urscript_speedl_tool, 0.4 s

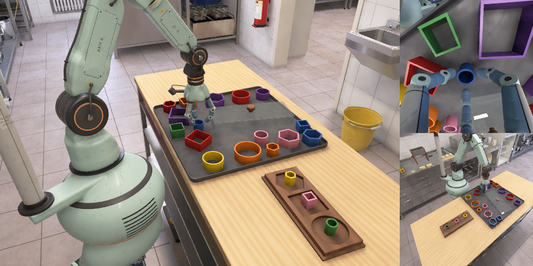R -15 651 1057, 4 100 -2, 60 -1 80, 47, tips 0 -31 146, 27 15 146, -27 16 146. Base. Camera 705, -1 56 83, 100 1 0

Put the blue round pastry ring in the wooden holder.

speedl(in_tool([0.003, 0.000, 0.040, 0.00, 0.00, 0.00]), a=5)
rq_move(189)
set_thumb([0.000, 0.014, 0.001])
set_index([-0.014, -0.007, 0.000])
set_middle([0.013, -0.007, 0.000])
set_base([0.000, 0.000, 0.000])
